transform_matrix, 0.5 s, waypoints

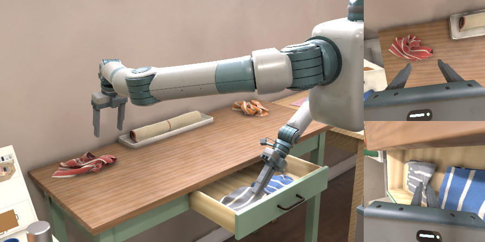R 382 42 777, 1 71 -70, 0 -70 -71, 13. L 800 428 1029, 25 0 -97, -1 -100 0, 90. Base. Camera -589 1182 1622, 73 -59 -34, -64 -77 -4
right matrix: 1.000 -0.002 0.011 0.382 -0.009 -0.704 0.710 0.042 0.006 -0.710 -0.704 0.777; gripper: 0.013
left matrix: 0.967 -0.009 0.255 0.800 -0.010 -1.000 0.002 0.428 0.255 -0.005 -0.967 1.029; gripper: 0.090
base: 0.000 0.000 0.000

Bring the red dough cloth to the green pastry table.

right matrix: 1.000 -0.003 0.010 0.382 -0.009 -0.705 0.709 0.030 0.005 -0.709 -0.705 0.787; gripper: 0.025
left matrix: 0.967 -0.009 0.255 0.801 -0.010 -1.000 0.002 0.428 0.255 -0.005 -0.967 1.029
